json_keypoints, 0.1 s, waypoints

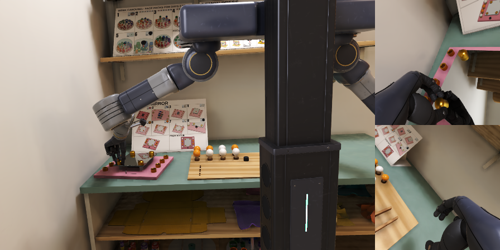R 417 -310 254, 14 3 -99, 96 26 14, 50, tips 15 14 124, 24 79 126, 6 79 125, -10 41 66, -22 39 60. L 472 546 58, -1 -1 -100, -79 -61 1, 18, tips 18 -30 124, 24 -62 125, 6 -63 125, -10 -42 57, -22 -41 52. Base. Camera -800 316 460, 98 -6 -20, -8 -100 -6
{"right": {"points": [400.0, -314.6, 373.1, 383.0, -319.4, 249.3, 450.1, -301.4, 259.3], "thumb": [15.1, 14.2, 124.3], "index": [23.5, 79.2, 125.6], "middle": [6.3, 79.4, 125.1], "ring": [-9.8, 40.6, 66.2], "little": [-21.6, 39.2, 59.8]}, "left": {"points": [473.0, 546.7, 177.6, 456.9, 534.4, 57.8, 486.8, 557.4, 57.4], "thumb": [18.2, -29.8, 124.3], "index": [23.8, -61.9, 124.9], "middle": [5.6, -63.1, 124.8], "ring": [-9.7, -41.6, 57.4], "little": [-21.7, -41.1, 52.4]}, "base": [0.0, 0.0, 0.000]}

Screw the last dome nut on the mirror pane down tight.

{"right": {"points": [400.5, -315.3, 372.7, 383.6, -319.5, 249.0, 450.4, -301.6, 259.0], "thumb": [15.1, 12.8, 124.3], "index": [24.0, 79.6, 125.6], "ring": [-9.9, 40.9, 66.3], "little": [-21.5, 39.3, 59.8]}, "left": {"points": [472.0, 547.1, 178.6, 454.1, 537.8, 58.6, 490.1, 556.8, 58.7], "thumb": [17.7, -29.1, 124.0], "index": [23.8, -63.1, 124.7], "middle": [5.7, -64.4, 124.5], "ring": [-9.9, -41.5, 57.5], "little": [-21.5, -41.1, 53.2]}, "base": [0.2, -0.2, 0.000]}
